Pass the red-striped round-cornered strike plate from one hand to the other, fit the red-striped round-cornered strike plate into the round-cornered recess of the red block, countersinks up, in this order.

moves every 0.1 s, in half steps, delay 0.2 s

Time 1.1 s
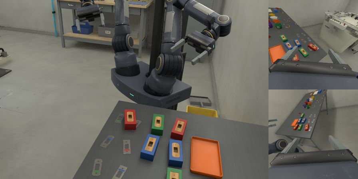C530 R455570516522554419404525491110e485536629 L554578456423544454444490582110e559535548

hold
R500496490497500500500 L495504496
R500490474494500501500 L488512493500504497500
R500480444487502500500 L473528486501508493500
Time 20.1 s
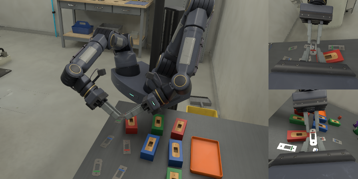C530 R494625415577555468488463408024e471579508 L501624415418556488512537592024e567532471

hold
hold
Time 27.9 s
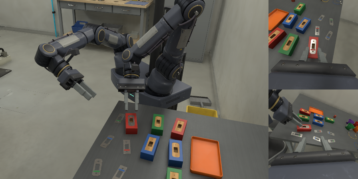C530 R469610424577555468488463408050e458575514 L506627434503570428400500496037e558531471

L497460546
L498472532
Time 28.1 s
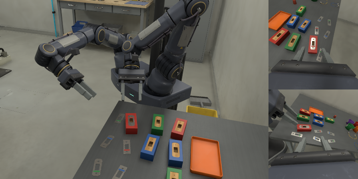C530 R469610425577555468488463408050e458575514 L506621441503569428400499496065e563529476

L500486516
hold
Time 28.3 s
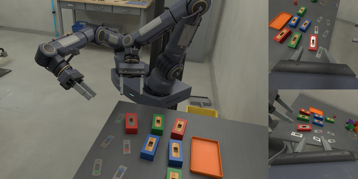C530 R469610424577555468488463408050e458575514 L506617445503570428400499496070e566529479

hold
hold
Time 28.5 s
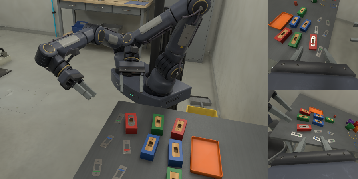C530 R469610424577555468488463408050e458575514 L506616446503570428400500496070e566529480

hold
hold
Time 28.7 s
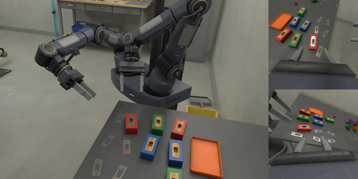C530 R469610424577555468488463408050e458575514 L506616446503570428400500496070e567529480

hold
hold
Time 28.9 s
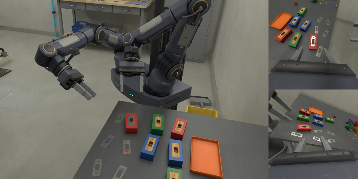C530 R469610424577555468488463408050e458575514 L506616446503570428400500496070e567529480

hold
hold
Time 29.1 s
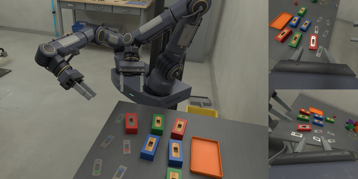C530 R469610424577555468488463408050e458575514 L506616446503570428400500496070e566529480

done
